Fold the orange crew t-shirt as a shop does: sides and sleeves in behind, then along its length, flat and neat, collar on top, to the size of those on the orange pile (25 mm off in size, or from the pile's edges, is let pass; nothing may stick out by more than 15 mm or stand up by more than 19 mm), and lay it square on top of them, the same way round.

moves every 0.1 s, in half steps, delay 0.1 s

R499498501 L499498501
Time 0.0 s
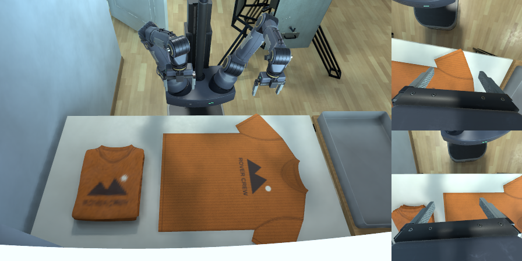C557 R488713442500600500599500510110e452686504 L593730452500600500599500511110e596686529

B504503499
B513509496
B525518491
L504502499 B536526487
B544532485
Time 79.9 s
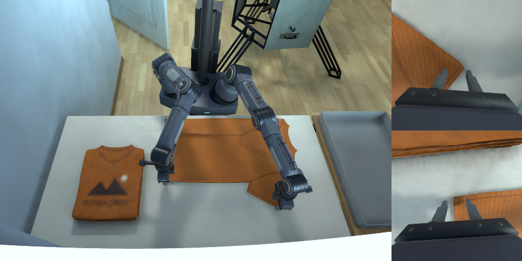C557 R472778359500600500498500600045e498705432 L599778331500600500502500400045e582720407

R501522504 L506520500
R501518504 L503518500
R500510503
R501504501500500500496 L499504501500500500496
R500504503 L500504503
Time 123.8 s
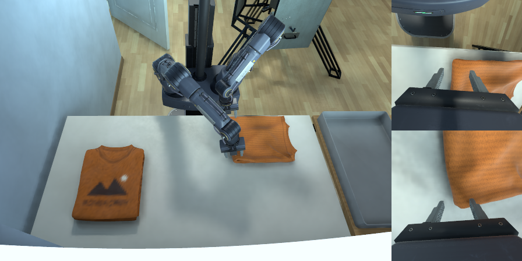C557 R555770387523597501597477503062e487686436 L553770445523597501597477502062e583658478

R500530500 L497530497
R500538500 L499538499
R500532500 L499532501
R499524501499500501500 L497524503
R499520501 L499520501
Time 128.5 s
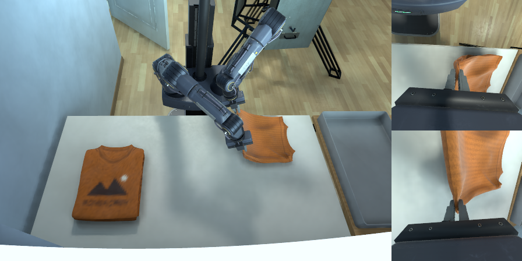C557 R565756387536593501593464503008e485685437 L563756445536593500593464502007e586655489

R506446503499500521500 L504448501500500520500
R504450501499500518500 L504450501500500520500
R504454501499500518500 L504454501500498517500
R503458503500500517500 L501458501500500514500
R503462503500500514500 L501462501500500514500
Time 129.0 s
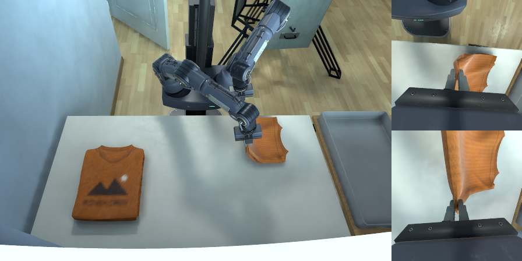C557 R566743387519598500598481503008e498687441 L565743445519598500598481502007e594655504

R499470501499500513500 L501470501499500513500
R499482501 L500482503
hold
R496498501
L497498500
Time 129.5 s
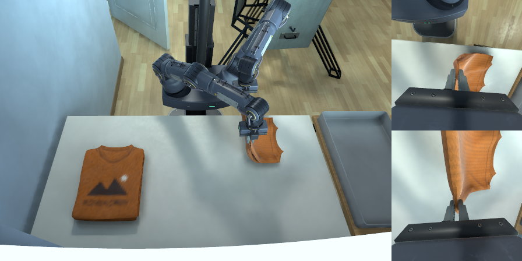C557 R567737387511599500599489503008e506691442 L565737445511599500599489502007e596655510

L499498501
hold
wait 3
R499496501 L497496503
R499490501e503498497 L497490503e500492497
R497480503e503486497 L499478501e500480497
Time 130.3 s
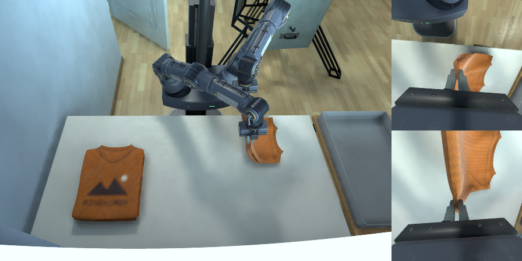C557 R567736387511599500599489503008e506691442 L565736445511599500599489502007e596655510

R497466503e501470499 L499466501e500466497
R497454503e504464499 L497456503e499460499
R499444501e508464500 L497446503e500456500
R497448503e508464500 L499448501e500458500
R497456503e503462500 L499456501e500458497
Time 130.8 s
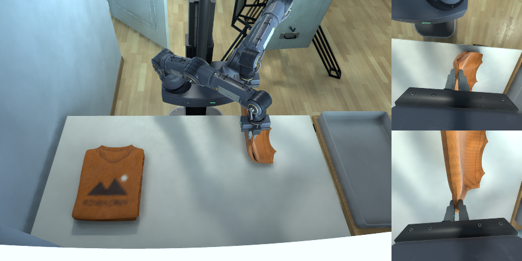C557 R567726387511599500599489503008e507684442 L565726445511599500599489502007e596647510

R497458503e501462499 L497458503e499458496
R497456503e501462499 L497456503e500458497
R497458503e503462500 L499458501e500458497
R497458503e503462500 L499458501e500458497
R497460503e501462499 L497460503e499458496
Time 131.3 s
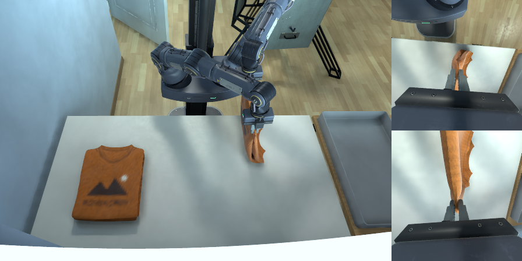C557 R567715387511599500599489503008e507673442 L566715444511599500599489502007e596637511

R497456503e501462499 L497458503e499458499
R496456501e504462499 L497456503e499458499
R497458503e504464499 L497458503e499458499
R497460503e501462499 L499460501e499458496
R497460503e501462499 L499460501e499458496
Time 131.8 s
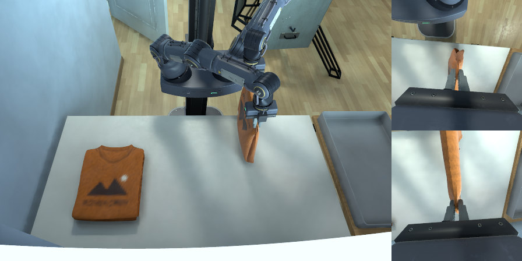C557 R567704387511599500599489503008e507663442 L565704445511599500599489502007e596626511

R496460501e501462499 L497458503e500458497
R497458503e501462499 L497458503e500458497
R497462503e500460497 L497464503e499458496
R497472503e497462497 L497474503e498460493
R496486501e499478499 L497486503e499476496
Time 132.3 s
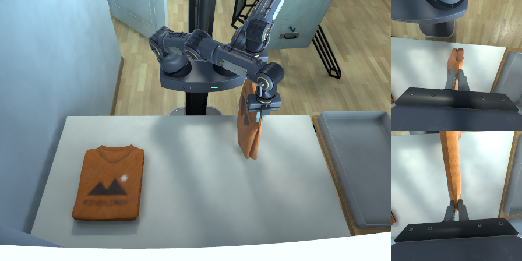C557 R567694387511599500599489503008e507652442 L566694445511599500599489502007e596615510

hold
hold
hold
hold
hold
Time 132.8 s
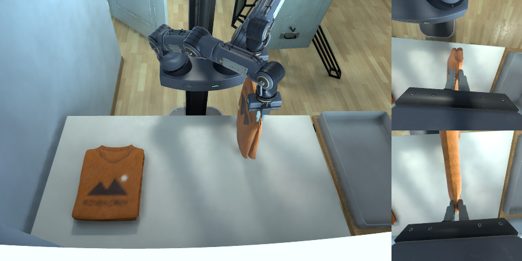C557 R567694387511599500599489503008e506649442 L566694445511599500599489502007e596612510

hold
hold
hold
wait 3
R486498503501504501500 L494498503501504501500
R475498503501510501500 L492498503503508503500
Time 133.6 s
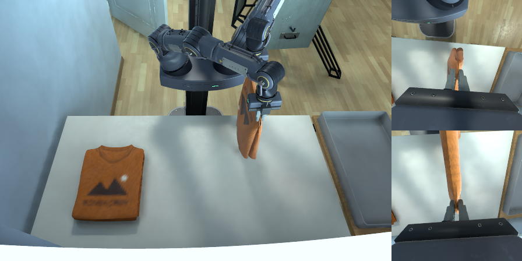C557 R567694387510599500599489503008e506649442 L565694445511599500599489502007e596612510

R463498504501512501500 L487498502500510503500
R458498507500514503500 L486498503500514503500
R452498507500516503500 L483498503500516503500
R449496507500516503500 L483498503503516503500
R444496507503518503500 L482498502503518503500
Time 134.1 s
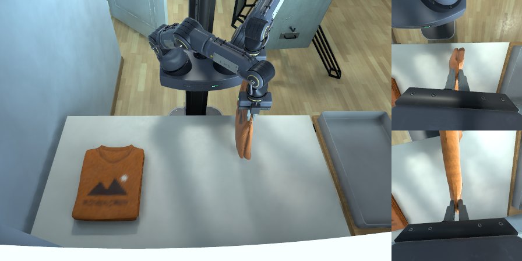C557 R557694388509600500599491490008e497641443 L563694445508600500599492491007e596612509

R441498510503520503500 L480498503501520501500
R439498511503522503500 L479498505500522503500
R435498515501522504500 L479498505500522503500
R432496518500524503500 L477498503501522504500
R431496520501524501500 L476498505503524503500
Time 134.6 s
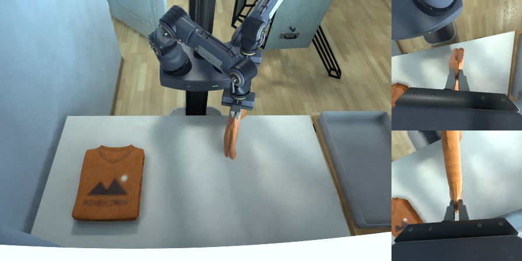C557 R542694390506600500596494472008e485632446 L558694445506600500596494472007e595612508

R430498521503524503500 L475498506501526501500
R427498524501526504500 L475498506500526503500
R428498531500526503500 L473498508500526503500
R426498534500528503500 L472498509500526503500
R427498535503526503500 L470498508500526503500
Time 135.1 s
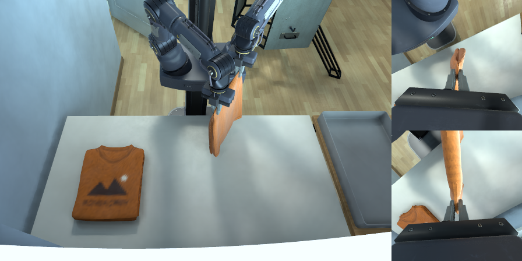C557 R523694396504600499587496451008e472623454 L551694446504600500587497451007e594612506

R427496538503526503500 L470498508501526501500
R427498541501526501500 L470498508501528501500
R427498544500528503500 L471498510500528503500
R429498548500528503500 L469500512500528503500
R432496551500526503500 L468500513501526501500
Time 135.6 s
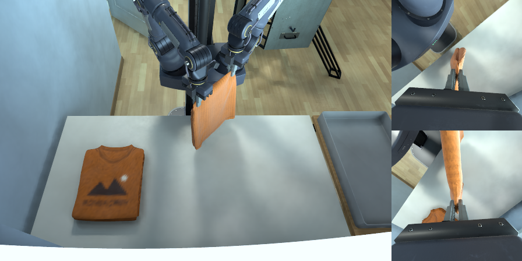C557 R504694406502600500573498431008e460616466 L544693448502600500573499431007e593612503

R435498551501526501500 L468498513501526501500
R435498554501526501500 L468498513500526503500
R437498554501526501500 L468498513499526501500
R440498554501524501500 L468498513500524500500
R444498552501524501500 L468498513500524500500
